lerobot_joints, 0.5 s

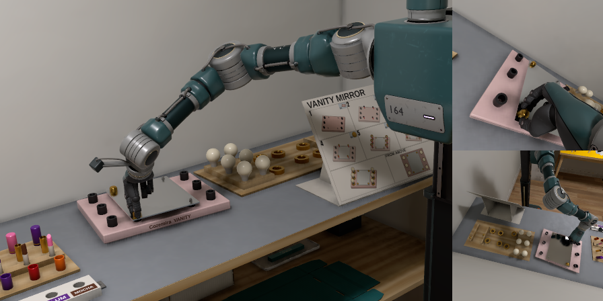R joints 66 73 -93 79 54 -82 125, 439 -575 56, 0 0 -100, -30 -95 0, 16, tips 15 29 124, 24 60 125, 7 61 126, -10 40 65, -21 40 59. Torso joints 748. Base. Camera 1013 718 677, -53 -79 -32, -82 57 -7
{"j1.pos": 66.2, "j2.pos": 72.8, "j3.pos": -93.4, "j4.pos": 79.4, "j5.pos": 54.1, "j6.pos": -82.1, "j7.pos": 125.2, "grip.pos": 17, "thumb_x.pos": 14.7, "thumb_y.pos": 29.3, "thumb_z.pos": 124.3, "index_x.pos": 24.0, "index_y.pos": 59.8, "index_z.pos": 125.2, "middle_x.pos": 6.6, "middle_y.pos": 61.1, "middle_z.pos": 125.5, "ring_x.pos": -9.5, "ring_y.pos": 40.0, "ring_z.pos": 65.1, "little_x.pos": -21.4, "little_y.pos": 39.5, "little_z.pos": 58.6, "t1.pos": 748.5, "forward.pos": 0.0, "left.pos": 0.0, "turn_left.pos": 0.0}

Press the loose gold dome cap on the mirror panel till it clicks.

{"j1.pos": 66.5, "j2.pos": 73.3, "j3.pos": -93.3, "j4.pos": 80.1, "j5.pos": 54.0, "j6.pos": -82.5, "j7.pos": 125.1, "grip.pos": 1, "thumb_x.pos": 14.8, "thumb_y.pos": 33.2, "thumb_z.pos": 123.6, "index_x.pos": 23.7, "index_y.pos": 59.1, "index_z.pos": 124.6, "middle_x.pos": 6.5, "middle_y.pos": 59.1, "middle_z.pos": 124.8, "ring_x.pos": -9.5, "ring_y.pos": 40.8, "ring_z.pos": 63.5, "little_x.pos": -21.3, "little_y.pos": 39.5, "little_z.pos": 57.5, "t1.pos": 748.5, "forward.pos": 0.0, "left.pos": -0.1, "turn_left.pos": 0.0}
